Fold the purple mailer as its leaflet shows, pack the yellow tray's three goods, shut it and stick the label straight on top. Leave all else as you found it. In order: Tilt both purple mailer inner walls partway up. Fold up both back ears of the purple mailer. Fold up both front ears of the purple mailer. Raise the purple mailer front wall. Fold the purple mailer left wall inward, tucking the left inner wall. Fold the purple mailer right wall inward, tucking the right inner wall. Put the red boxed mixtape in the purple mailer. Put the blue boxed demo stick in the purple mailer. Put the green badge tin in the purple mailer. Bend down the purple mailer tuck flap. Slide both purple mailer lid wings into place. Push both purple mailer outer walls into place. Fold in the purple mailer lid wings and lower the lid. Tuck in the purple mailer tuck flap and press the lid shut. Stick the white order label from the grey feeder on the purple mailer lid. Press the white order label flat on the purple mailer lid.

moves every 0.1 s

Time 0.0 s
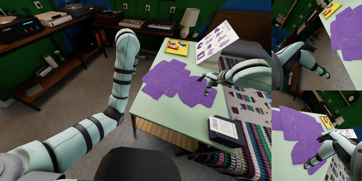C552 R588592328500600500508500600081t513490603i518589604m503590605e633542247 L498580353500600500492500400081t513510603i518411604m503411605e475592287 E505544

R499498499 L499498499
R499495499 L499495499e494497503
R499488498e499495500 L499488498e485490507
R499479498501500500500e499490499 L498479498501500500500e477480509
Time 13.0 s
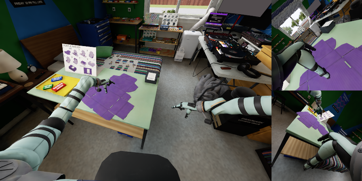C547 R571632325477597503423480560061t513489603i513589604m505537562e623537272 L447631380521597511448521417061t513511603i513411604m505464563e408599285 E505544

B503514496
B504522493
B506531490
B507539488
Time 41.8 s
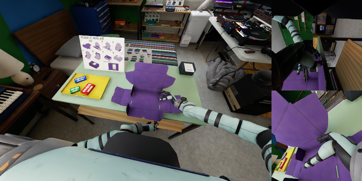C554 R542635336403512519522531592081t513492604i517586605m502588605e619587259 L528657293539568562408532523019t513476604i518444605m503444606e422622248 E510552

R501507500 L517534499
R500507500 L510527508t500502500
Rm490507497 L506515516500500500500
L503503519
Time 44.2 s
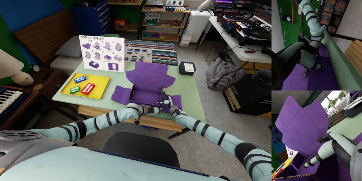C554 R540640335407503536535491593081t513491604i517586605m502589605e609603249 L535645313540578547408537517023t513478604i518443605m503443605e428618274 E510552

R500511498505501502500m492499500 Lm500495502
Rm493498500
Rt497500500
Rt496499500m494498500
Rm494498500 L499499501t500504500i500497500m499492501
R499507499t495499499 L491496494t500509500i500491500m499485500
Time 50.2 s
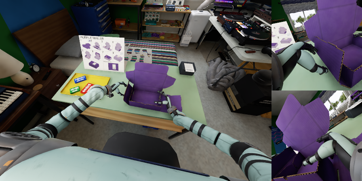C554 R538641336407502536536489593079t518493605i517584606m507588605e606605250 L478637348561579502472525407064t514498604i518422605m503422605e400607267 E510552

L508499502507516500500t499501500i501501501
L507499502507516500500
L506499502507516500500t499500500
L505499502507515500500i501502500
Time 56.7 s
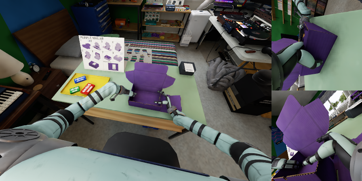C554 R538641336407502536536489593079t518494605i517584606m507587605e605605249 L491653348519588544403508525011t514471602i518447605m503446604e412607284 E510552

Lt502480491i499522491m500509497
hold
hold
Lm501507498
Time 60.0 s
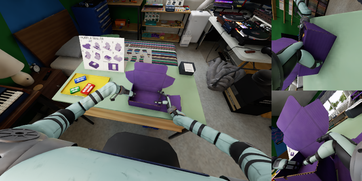C554 R538641336407501536536489593078t518495605i517584606m506588605e605605251 L491654349520588542404510524004t512472603i520456604m504454603e413607285 E510552

Lt504474489i498516492m500505498
hold
hold
hold
Lt504477490i499514493
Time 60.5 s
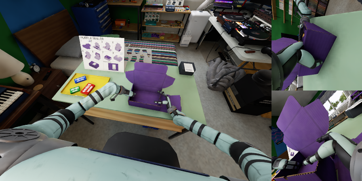C554 R538641336407501536536489593078t518495605i517584606m506588605e605605251 L491654349520589542403510524004t512472603i517456604m503454603e412607285 E510552

L498513502t503481493i499512495m500502499
Lt503485495i499510496m500501500
Lt502487496i499508497m501500500
Lt502488496i501507497
L497513502t502489497i501506498m500499500
Lt502490497
Lt502491497i500505498
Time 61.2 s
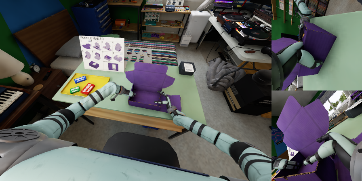C554 R538641336407501536536489593078t518495605i517584606m506588605e605605251 L491654348520589542404510524006t512473604i517455605m503453603e412607286 E510552

hold
Lt502487496i500508497m500501500
Lt504478491i499514493m500504498
Lt504474488i499516491m500506497
Lt504473488i497517491m500506497
Li495516492
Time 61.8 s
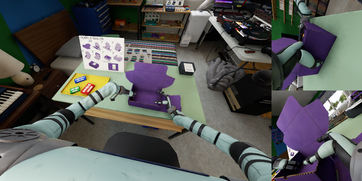C554 R538641336407501536536489593078t518495605i517584606m506588605e605605251 L491654349520589542404510524004t512472603i519456604m503455603e413607285 E510552

Lm501505498
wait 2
Lt504476489i498515492m500504498
L497514502t503480492i498512494m500503499
Lt503483494i499510495m500502499
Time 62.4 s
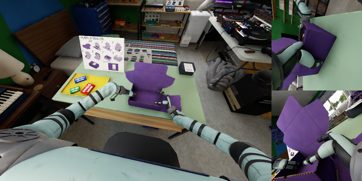C554 R538641336407501536536489593078t518495605i517584606m506588605e605605251 L491654349520589542404510524004t512472603i517456605m504455603e413607286 E510552

Lt503486496i499509497m500501500
Lt503487496i501508497
Lt502488497i499507497m499500500
Lt502489497
L497514502t502490497i500506497
L498513502t502491497i500505498m501500500
L499509502503501499500t502493498m501499500
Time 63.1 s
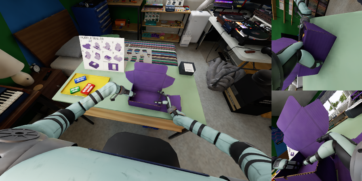C554 R538641336407501536536489593078t518495605i517584606m506588605e605605251 L491654349520589542404510524006t511473604i517456605m503454604e413607286 E510552

L501504501503500500500t502494499i500504499m501499501
L501501501i500503499
L501498501t501495499m500499501
L501498501502501499500t501496499
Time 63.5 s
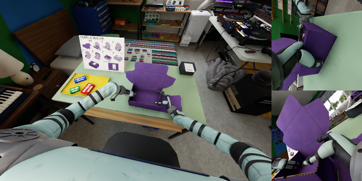C554 R538641336407502536536489593079t518494605i517584606m506587605e606605250 L492653348519588543403509524007t513473604i518454605m504453605e413606284 E510552

Lt500496499
L501502500
L501505500t499496499i500503499
L501507500
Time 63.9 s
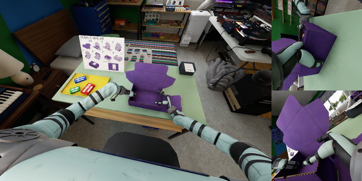C554 R538641336407502536536489593079t518494605i517584606m506587605e606605250 L492654348519588544403509524007t513474604i518455605m504452605e413607285 E510552

L500509500i500502500
L500510500t500495499
L500511501
L500512501t501495499
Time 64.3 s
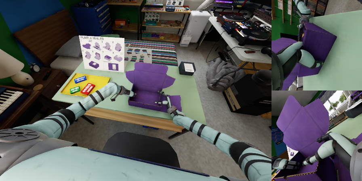C554 R538641336407501536536489593079t518494605i517584606m506587605e605605250 L492654348519588543403509524008t512475605i518456605m504452605e413607285 E510552

hold
hold
L499513501
L499514501502500500500
hold
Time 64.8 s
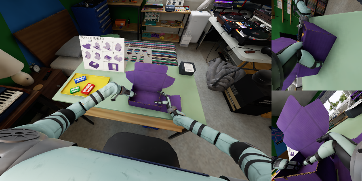C554 R538641336407501536536489593079t518494605i517584606m506588605e605605251 L492654348518589542403508523008t511475605i518456605m504452605e413607286 E510552

L499515502503500500500
hold
hold
hold
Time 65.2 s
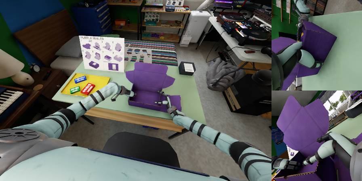C554 R538641336407501536536489593079t518495605i517584606m506588605e605605251 L492655348516589542403507523009t511475605i518456605m504452605e414607286 E510552

L498509502503502498500t502491497i499504498m500501499
L497505502502502497500t502487497i499506497
R499505500500500501500 L497501502502502496500m500502499
R499505499501500501500 L497497501502502496500t502488497
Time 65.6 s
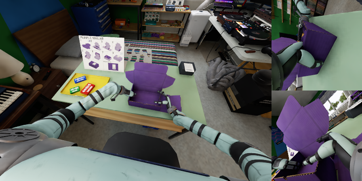C554 R538641336407501536536488593079t518494605i517584606m506587605e605605250 L491654348518589542403508524007t512474605i517456605m504454604e413606285 E510552

L498494501502502496500
R498504499501500501500 L498492501
L499493500t500488496i500508497m500501499
Lt499489497
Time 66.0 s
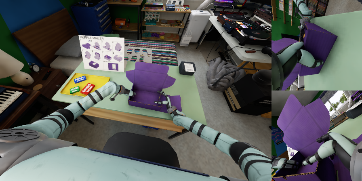C554 R538641335407501536536487592079t518493605i517584606m506587605e605605249 L491652348520588543404510525006t513473604i518455605m504454604e412606284 E510552

L500497499500501498500i499509497
hold
hold
L499501500501500500500t500486495i499509496m500502500
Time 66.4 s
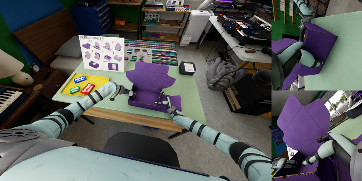C554 R538641335407501536536487592079t518493605i517584606m506587605e605605249 L492652348521588543404511525006t513473605i517456605m504454603e412606284 E510552

L499504500501499502500t500481493i499512494m500503499
L499505500501499502500i499513494m500504499
L499506500t500481493i499515493
L499507500500500501500
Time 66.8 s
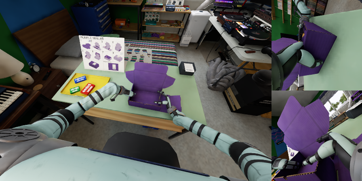C554 R538641336407501536536487592079t518494605i517584606m506587605e605606250 L491654348518588544403508524004t512472604i517456605m504454604e412607285 E510552

L499509500
L499511500
L499513500t503481493i497512495
L499514500
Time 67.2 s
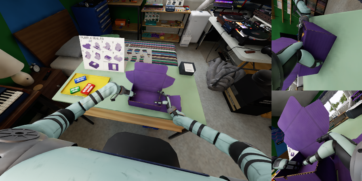C554 R538641336407501536536487592078t518494605i517584606m505587605e605606251 L491654349518588543403508523004t511472604i517456605m504455604e413606286 E510552

L499515501
Rm498500500 L499514501
L499514501
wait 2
L499511502t502490497i502507497m500502499
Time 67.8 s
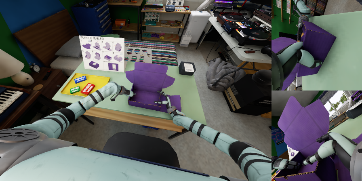C554 R538641336407501536536487593079t518495605i517584606m505588605e605606251 L491654348517589542403507523004t510472604i514456605m504454604e413606286 E510552

L499507502503502498500t501500500i500501500m500501500
L499503501502502497500t500501500i500499500m500499500
L498500501502502496500t500501500i499498500m500498500
L498496501t500501500i499498500m500497500
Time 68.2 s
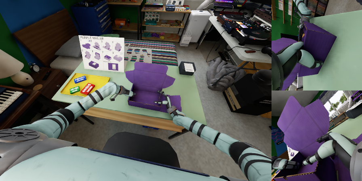C554 R538641336407501536536487593079t518494605i517584606m506587605e605605250 L491654348520588542404510525009t510474604i514454606m503453604e412606285 E510552

L498493501502501497500t500502500i499497500m500497500
L499490500501501497500t501507500i500487500m500492501
L500485499t501506500i502486500m500492501
L500470500t502503500i502491500
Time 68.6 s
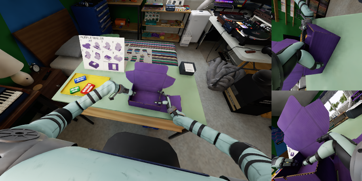C554 R538641335407501536536487592079t518494605i517584606m506587605e605605249 L491648348522587543404512526024t511480604i515442606m503445605e411605285 E510552

L501458500499500499500i503498500m500497500
L504465499495497499500t501499500
L507478500491494498500m500499500
L510489501488492496500i501501500
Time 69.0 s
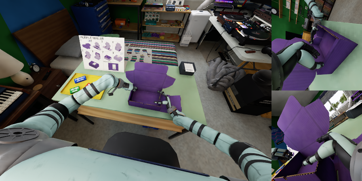C554 R538641336407501536536487592079t518494605i517584606m506587605e605606250 L493635348522590536403516518024t512479604i517442606m503443605e408600289 E510552

L511494501486490496500
L511497500485489496500
L511497499485490496500
L511497499486490496500
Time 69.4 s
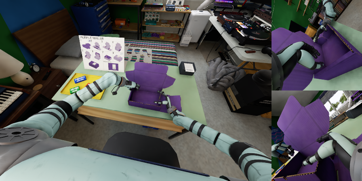C554 R538641335407501536536487592079t518494605i517584606m506587605e605606249 L497634347523595521403524501024t512479604i518443606m503443605e411599292 E510552

L511497500486490496500
L511497500486490496500
L512500499487490497500
L521514497493494498500
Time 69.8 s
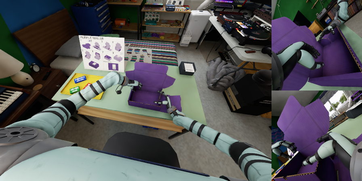C554 R538641335407501536536487592079t518493605i517584606m506587605e605606249 L504635347527596503406527479024t512479604i518443606m503443605e415600294 E510552

L529529494
L527539494500500500500
L520543496
L510535497
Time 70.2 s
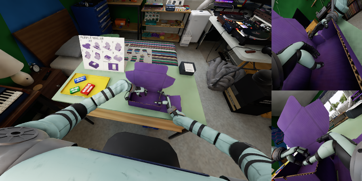C554 R538641335407501536536487592079t518494605i517584606m506587605e605606249 L513650345527596502406527478024t512479604i518443606m503443605e426606292 E510552

R500503498 L502522498
R501492498 L500510499
R502482498 L500507499
R501484499
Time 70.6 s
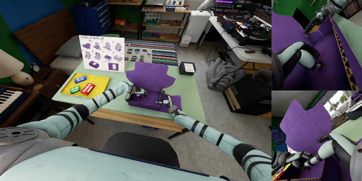C554 R539636335407501536536487592080t513493604i517584606m503587605e608604248 L514655345527596503406527478021t513476604i518443606m503443605e429608291 E510552

R501494500t499499499i501503499 Lt500503501
Rt500499500 Lt500504502
Rt500499500
Ri500503499 Lt499505502
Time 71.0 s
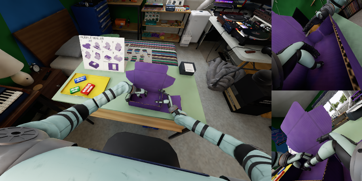C554 R539635335407500536536487592081t513492604i518584606m503587605e608604248 L514654345527596503406527478021t513476604i518443606m503443605e428607292 E510552

L501506499
R501500501
Lt499506501
hold
Lt499506501
Lt499506501
Lt499507501
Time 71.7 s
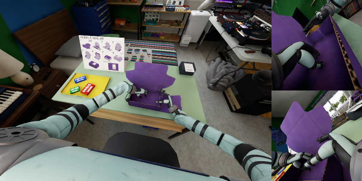C554 R539636335407500536536487592081t513492604i518585606m503587605e608604248 L514654345527596503406527478022t513477604i518443606m503443605e428607292 E510552

R507497501499500496500t500506500i500497499m500494500 Lt498507501
R519494501498500489500i500493499
R527491501497500484500t500506500i500495499
R529490501497499483500t500505500i500496500m500494500 Lt498508501
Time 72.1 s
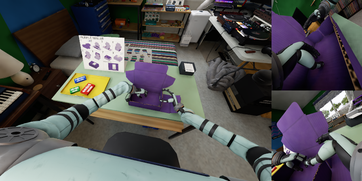C554 R547634336408518536533484593069t513498604i518579605m503582605e614600246 L514654345527596503406527478022t513478604i518443606m503443605e428607292 E510552

R528490501497499483500t500508501i500496501m500496500
R528490501497500483500t500502500i500499500m500498500
R528492500497500483500m500499500
R529495497497500482500
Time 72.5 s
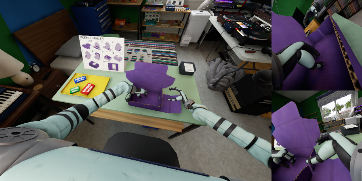C554 R559631336415540534529481594063t513502605i518577605m503578605e621592241 L514654345527596503406527478023t513478604i518443606m503443605e428607292 E510552

R530499493497500482500t500499500
R530501489497500483500
R530503487497500483500 Lt498508502
R530504487497500483500
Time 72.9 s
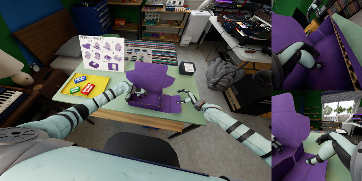C554 R574633331431565532522478595064t513501605i518578605m503578605e625589232 L514654345527596503406527478023t513478604i518443606m503443605e428607292 E510552

R529505488496500483500
R528507489496500484500
R523517491495504490500 Lt498509501
R515533496492509498500
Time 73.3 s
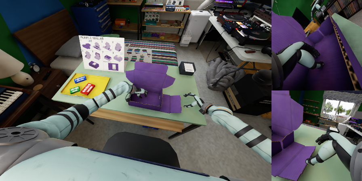C554 R586640326445579529523481595064t513501605i518578605m503578605e627587226 L514654345527596503406527478023t513478605i518443606m503443605e428607292 E510552

R505541500492510502500
R495539502494508502500
R492527502497505501500
R495511501
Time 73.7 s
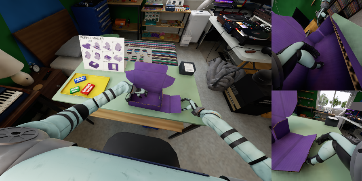C554 R585654326446579528532488594064t513501605i518578605m503578605e618598225 L514654345527596503406527478023t513478605i518443606m503443605e428607292 E510552

R498502500500501500500
hold
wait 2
Lt498509500
R499499502
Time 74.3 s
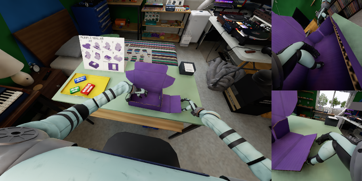C554 R585655326446579529533488594064t513501605i518578605m503578605e617600225 L514654345527596503406527478023t513478605i518443606m503443605e428607292 E510552

hold
hold
hold
R490497502
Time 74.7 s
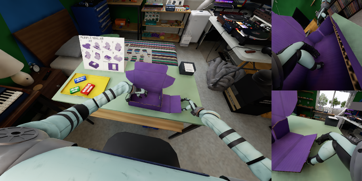C554 R584654327446579529533488594064t513501605i518578605m503578605e617600225 L514654345527596503406527478024t513479604i518443606m503443605e428607292 E510552

R482496504
R479498505 Lt499509502
R478500505
R478502505
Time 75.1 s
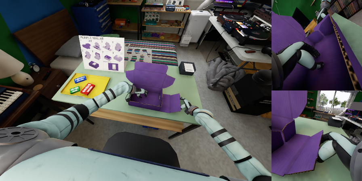C554 R576654328446579529533488594064t513501605i517578605m503578605e611606225 L514654345527596503406527478023t513479604i518443606m503443605e428607292 E510552

R480501505i500499501
R485491504
R490480502
R491476502
